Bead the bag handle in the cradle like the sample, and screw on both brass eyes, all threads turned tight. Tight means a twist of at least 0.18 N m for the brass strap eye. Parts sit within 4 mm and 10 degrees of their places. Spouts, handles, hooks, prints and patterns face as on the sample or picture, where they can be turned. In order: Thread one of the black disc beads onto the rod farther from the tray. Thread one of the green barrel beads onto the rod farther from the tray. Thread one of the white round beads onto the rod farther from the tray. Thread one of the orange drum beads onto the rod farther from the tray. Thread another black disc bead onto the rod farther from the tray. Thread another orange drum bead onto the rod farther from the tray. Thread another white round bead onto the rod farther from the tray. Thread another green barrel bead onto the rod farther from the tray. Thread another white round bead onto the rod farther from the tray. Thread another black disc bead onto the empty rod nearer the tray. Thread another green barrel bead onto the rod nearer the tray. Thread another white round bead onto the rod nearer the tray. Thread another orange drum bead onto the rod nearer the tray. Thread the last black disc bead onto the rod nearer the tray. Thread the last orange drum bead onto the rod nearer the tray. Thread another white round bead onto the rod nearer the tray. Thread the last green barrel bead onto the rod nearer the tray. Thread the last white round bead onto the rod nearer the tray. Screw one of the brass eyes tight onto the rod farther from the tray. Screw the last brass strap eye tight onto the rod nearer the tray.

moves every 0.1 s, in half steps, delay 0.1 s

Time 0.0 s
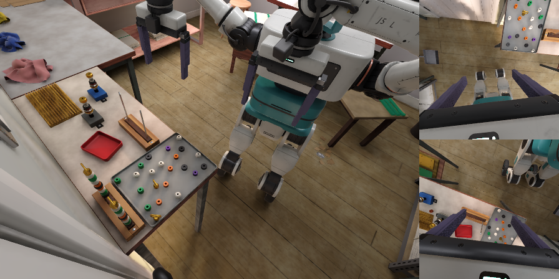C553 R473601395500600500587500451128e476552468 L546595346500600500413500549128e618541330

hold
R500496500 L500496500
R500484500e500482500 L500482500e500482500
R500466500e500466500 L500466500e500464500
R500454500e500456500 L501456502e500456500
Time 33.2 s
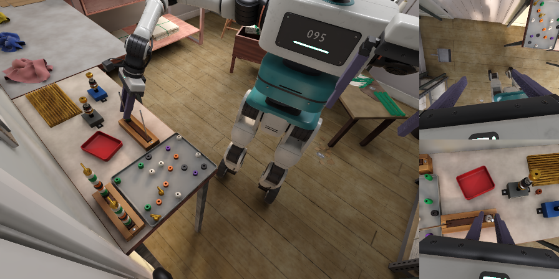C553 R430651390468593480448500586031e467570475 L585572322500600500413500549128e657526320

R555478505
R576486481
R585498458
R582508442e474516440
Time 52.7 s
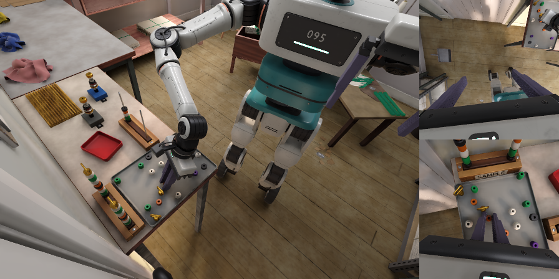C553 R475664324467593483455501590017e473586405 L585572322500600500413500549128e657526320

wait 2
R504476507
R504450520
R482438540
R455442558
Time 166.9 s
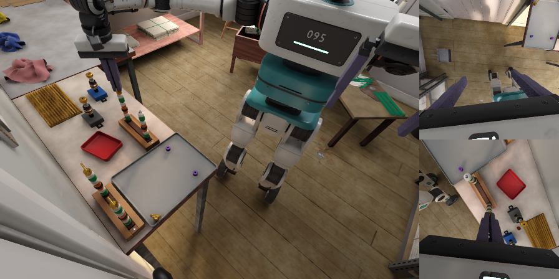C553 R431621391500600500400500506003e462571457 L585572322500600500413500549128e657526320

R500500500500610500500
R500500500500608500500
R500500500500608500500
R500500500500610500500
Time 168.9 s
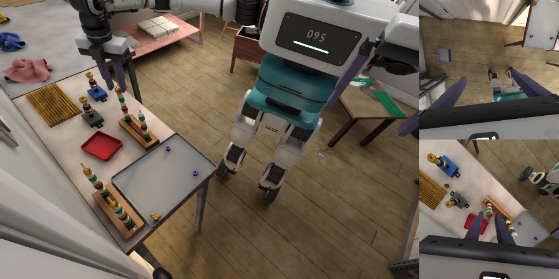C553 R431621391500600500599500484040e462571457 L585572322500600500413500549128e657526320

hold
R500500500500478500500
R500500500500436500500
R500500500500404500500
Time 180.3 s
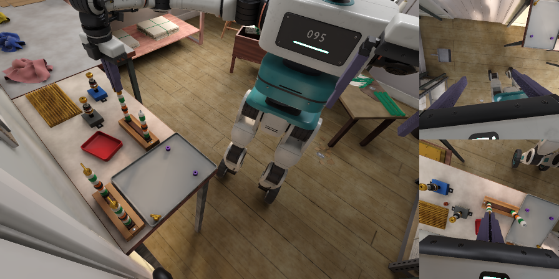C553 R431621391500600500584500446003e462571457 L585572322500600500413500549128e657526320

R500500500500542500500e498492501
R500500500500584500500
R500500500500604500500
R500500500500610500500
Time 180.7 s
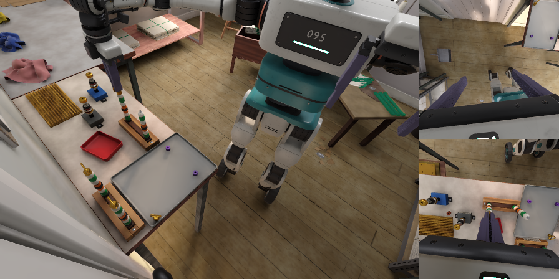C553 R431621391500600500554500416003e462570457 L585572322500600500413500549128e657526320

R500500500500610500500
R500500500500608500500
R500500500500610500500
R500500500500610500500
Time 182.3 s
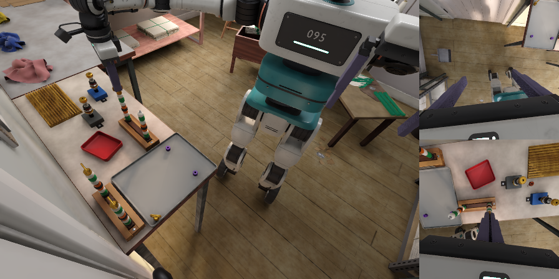C553 R431621391500600500465500594003e462571457 L585572322500600500413500549128e657526320

R500500500500610500500e498494501
R500500500500610500500
R500500500500610500500
R500500500500610500500
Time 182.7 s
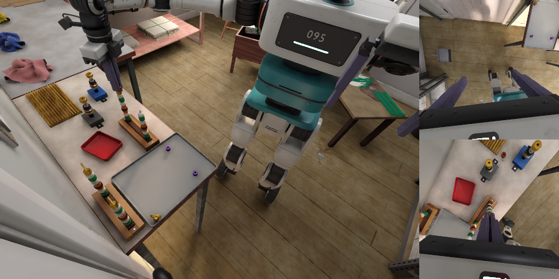C553 R431621391500600500547500589003e462571457 L585572322500600500413500549128e657526320

R500500500500608500500
R500498500500608500500
R499498498500610500500
R500500500500604500538
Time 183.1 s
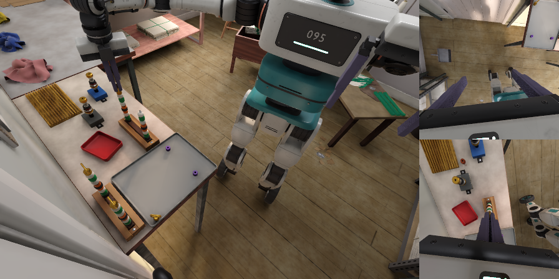C553 R431621391500600500597500525003e462571457 L585572322500600500413500549128e657526320

R500500500500568500500
hold
R500498500500504500500
hold
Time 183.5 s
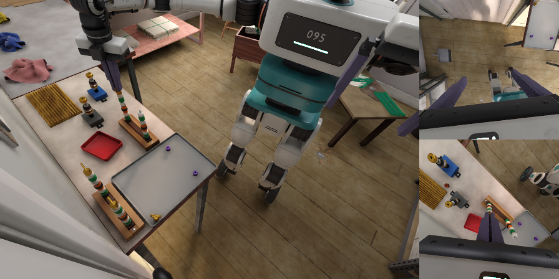C553 R431621391500600500599500484015e462571457 L585572322500600500413500549128e657526320

hold
R500500500500494500500
R500502500500458500500
R500502500500416500500
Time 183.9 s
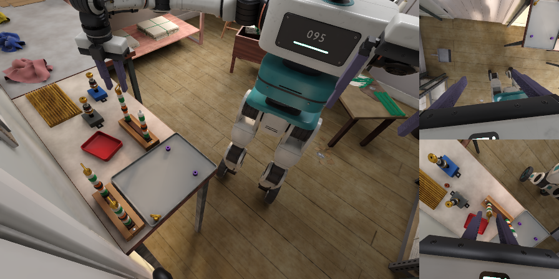C553 R431620391500600500600500490041e462572457 L585572322500600500413500549128e657526320

R500500500500394500500e500494503
R500500500500390500500
R500500500500392500500
R500500500500392500500
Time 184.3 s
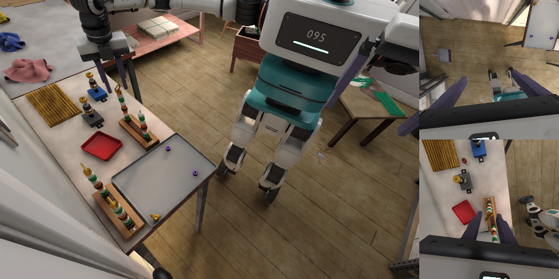C553 R431621391500600500577500564041e462571457 L585572322500600500413500549128e657526320

R500500500500390500500
R500500500500390500500
R500500500500390500500
R500500500500390500500
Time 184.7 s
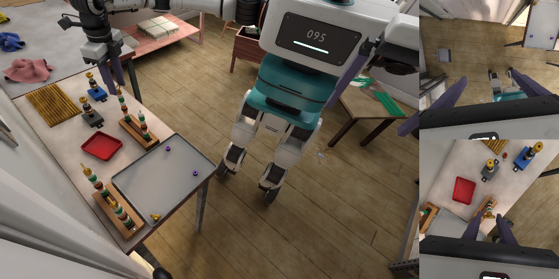C553 R431621391500600500504500600041e462571457 L585572322500600500413500549128e657526320

R500500500500392500500
R500500500500392500500
R500500500500390500500e498492501
R500500500500390500500
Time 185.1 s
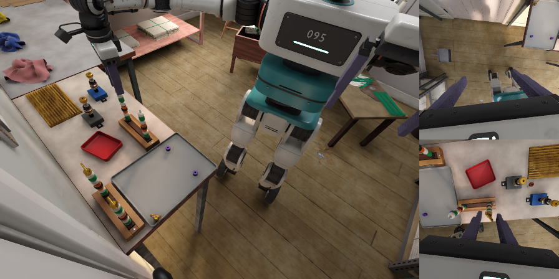C553 R431621391500600500429500570041e462571457 L585572322500600500413500549128e657526320

R500500500500392500500
R500500500500392500500
R500500500500390500500
R500500500499390498500
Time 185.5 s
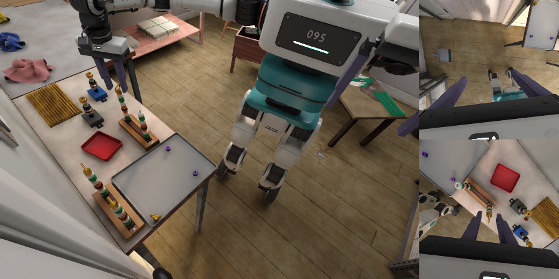C553 R431621391500600500400500494041e462570457 L585572322500600500413500549128e657526320

R500500500499390498500
R500500500500390500500
R500500500500392500500
R500500500500392500500
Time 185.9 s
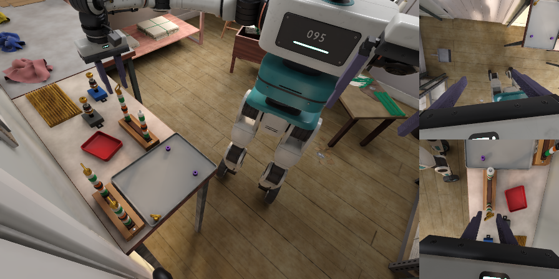C553 R431621391500600500438500421041e462571457 L585572322500600500413500549128e657526320

R500500500500390500500
R500500500500390500500
R500500500500392500500
R500500500500392500500e498492501
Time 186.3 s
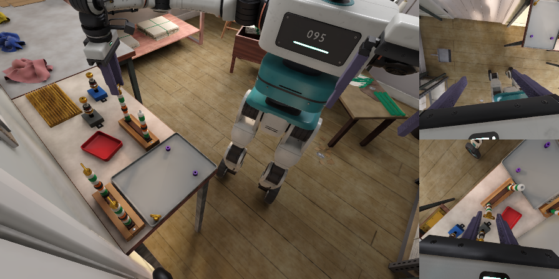C553 R431621391500600500517500401041e462571457 L585572322500600500413500549128e657526320

R500500500500390500500
R500498500500396500500
R500500500500432500500
hold
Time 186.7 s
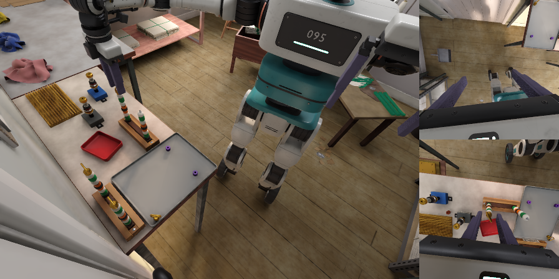C553 R431620391500600500581500441041e462570457 L585572322500600500413500549128e657526320

R500500500500496500500
R500500500
hold
R500500500500502500460
hold
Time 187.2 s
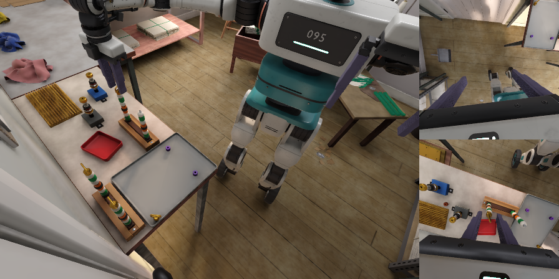C553 R431621391500600500584500445041e462570457 L585572322500600500413500549128e657526320

hold
hold
hold
hold
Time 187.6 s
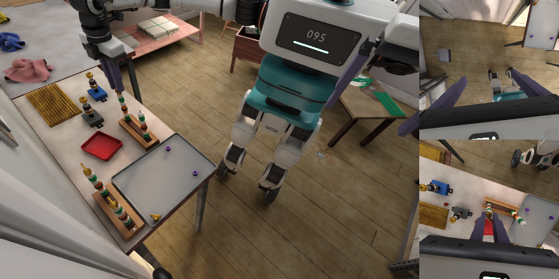C553 R431621391500600500584500445003e462570457 L585572322500600500413500549128e657526320

hold
hold
R500500500500504500500
R500500500500534500500
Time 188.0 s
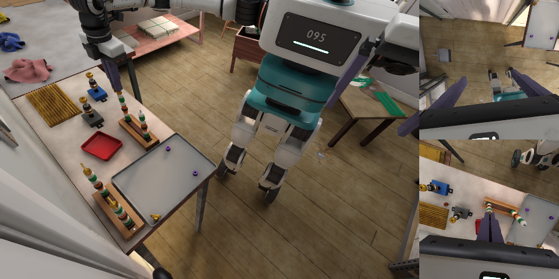C553 R431621391500600500583500444003e462570457 L585572322500600500413500549128e657526320

R500500500500572500500
R500500500500590500500
R500500500500592500500
R500500500500592500500
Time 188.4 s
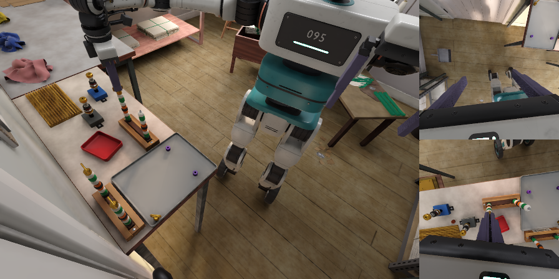C553 R431621391500600500535500406003e462570457 L585572322500600500413500549128e657526320

R500500500500592500500
R500500500500592500500
R500500500500594500500
R500500500500594500500
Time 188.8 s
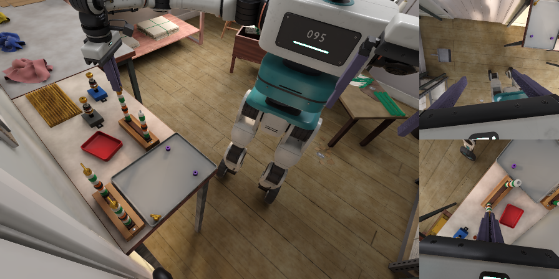C553 R431621391500600500465500406003e462571457 L585572322500600500413500549128e657526320

R500500500500588500500
R500500500500556500500
R500500500500520500500
R500500500500504500500
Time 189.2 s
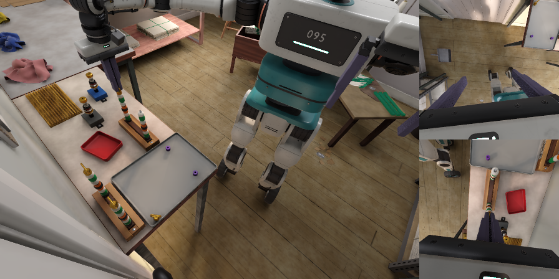C553 R431621391500600500429500429003e462571457 L585572322500600500413500549128e657526320

hold
R500500500500504500500
R500500500500538500500e498492501
R500500500500580500500
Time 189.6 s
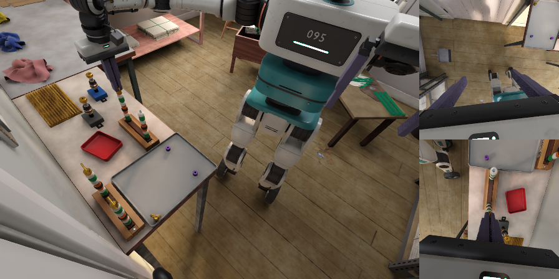C553 R431621391500600500421500439003e462570457 L585572322500600500413500549128e657526320

R500500500500598500500
R500500500500602500500
R500500500500602500500
R500500500500602500500
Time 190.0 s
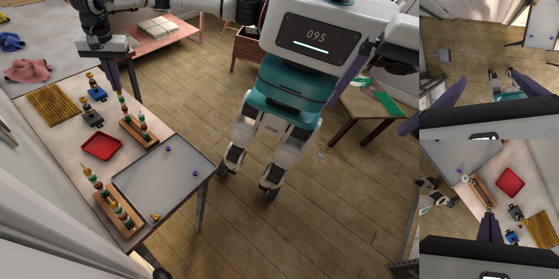C553 R431621391500600500401500511003e462570457 L585572322500600500413500549128e657526320

R500500500500602500500
R500500500500602500500
R500500500500604500500
R500500500500604500500
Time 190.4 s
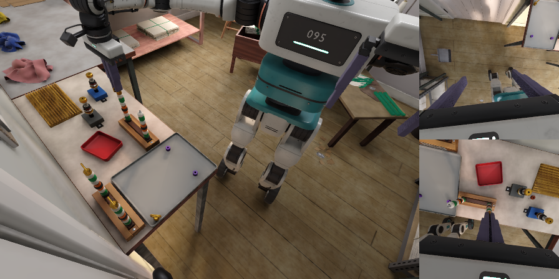C553 R431621391500600500438500578003e462571457 L585572322500600500413500549128e657526320

R500500500500602500500
R500500500500602500500
R500500500500602500500e498492501
R500500500500602500500
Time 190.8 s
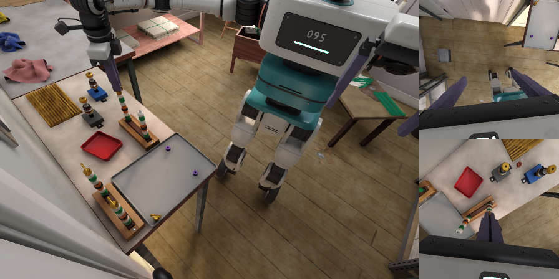C553 R431621391500600500511500599003e462571457 L585572322500600500413500549128e657526320

R500500500500602500500
R500500500500598500500
R500500500500564500500
R500500500500526500500
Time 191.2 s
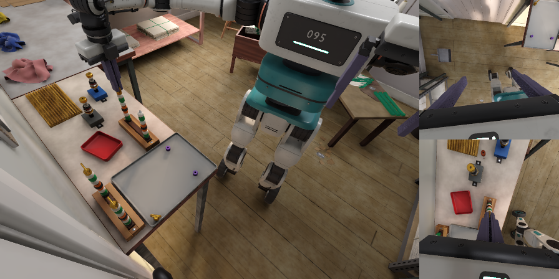C553 R431621391500600500569500573003e462571457 L585572322500600500413500549128e657526320

hold
hold
R499500498500500500538
hold
hold
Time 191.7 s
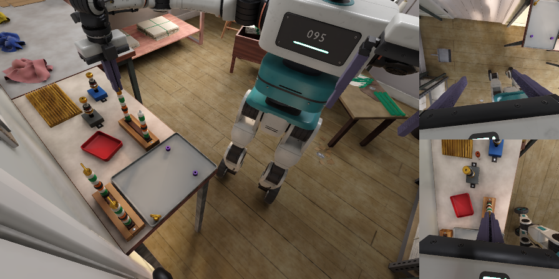C553 R431621391500600500570500571003e462571457 L585572322500600500413500549128e657526320

R500500500
hold
hold
hold
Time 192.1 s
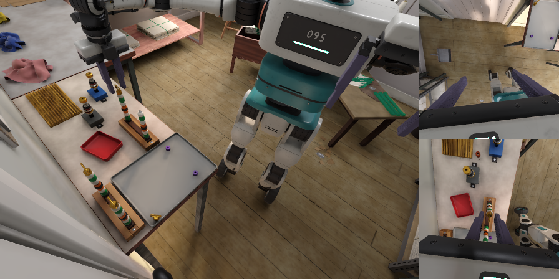C553 R431621391500600500570500571041e462571457 L585572322500600500413500549128e657526320

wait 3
R501500502
R502500506 B502500500
R506500510 B505500500
R506500513 B509500500
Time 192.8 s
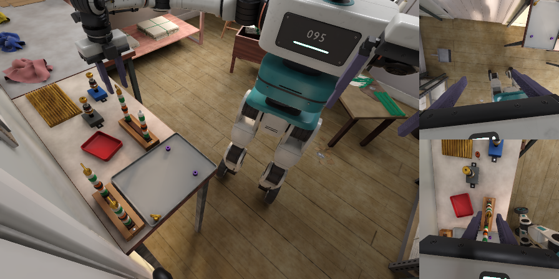C553 R431621391500600500570500571041e462571458 L584572322500600500413500549128e656526319

R509500516 B511500500
R511500519 B512500500
R513500524 B513500500
R514500525 B514500500
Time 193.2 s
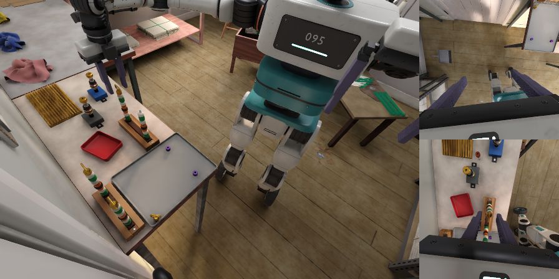C553 R431621391500600500570500571041e460570458 L582572317500600500413500549128e653526315

R514500525 B514500500
R514500522 B514500500
R513500521 B513500500
R510500518 B511500500
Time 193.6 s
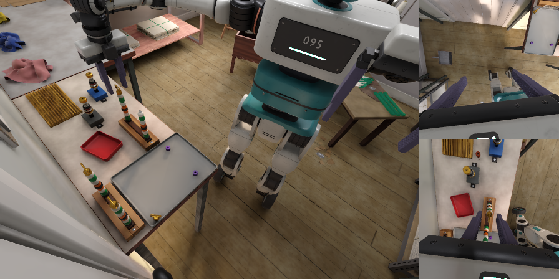C553 R431621391499600500570500571041e459569459 L578572311500600500413500549128e650526309

R508500515 B508500500
R505500512 B505500500
R504500507 B503500500
hold
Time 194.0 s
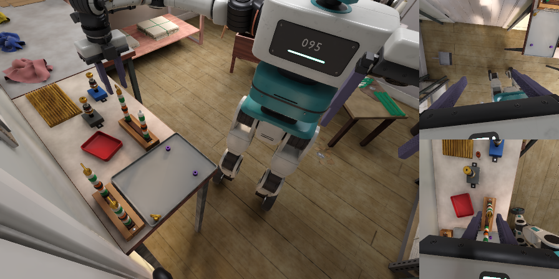C553 R431621391500600500570500571041e459569459 L577572309500600500413500549128e649526307

hold
hold
R503474497
R508456488500496500500
R522472465500474500500
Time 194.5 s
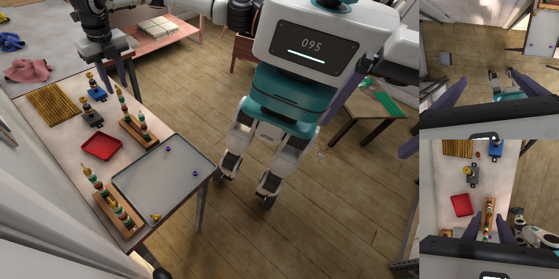C553 R431617390500600500570500571041e458568457 L577572309500600500413500549128e649526307

R535500443500450500500
R540518439500432500500
R538522440500422500500
R538520443500418500500
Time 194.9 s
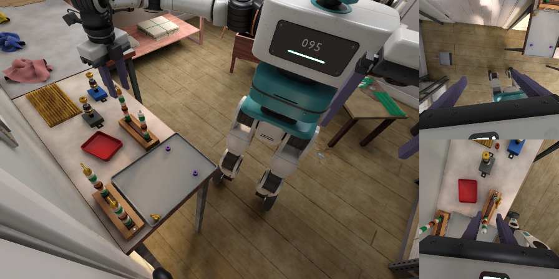C553 R439617379500600500535500594041e455571448 L577572309500600500413500549128e649526307

R538520443500418500500
R538522443500418500500
R538522443499418498500
R537522442499418498500e496506447
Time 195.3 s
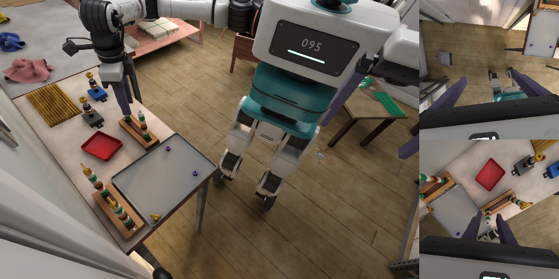C553 R447622366500600500473499596041e453574437 L577572309500600500413500549128e649526307

R537520442500418500500
R538518443500418500500
R538520443499418498500
R535522443497418500500
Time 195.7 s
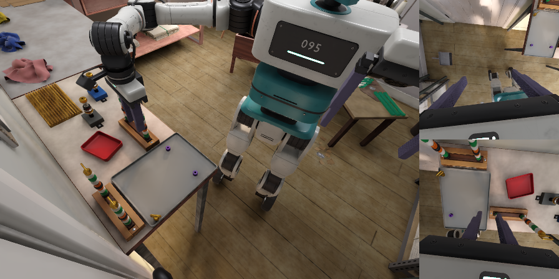C553 R455626353500600501421500561041e454575424 L577572309500600500413500549128e649527307

R534522441498418501481
R532522440500418500500
R530520440500418500500
R525520438497418500500
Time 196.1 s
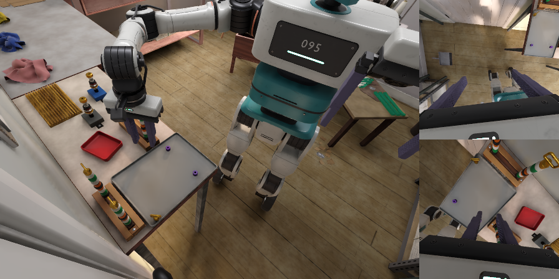C553 R463631340500600501400500503041e456578411 L577572309500600500413500549128e649527307

R524520436497418500500
R521520436500418500500
R519520433500416500500
R516522433498416501500
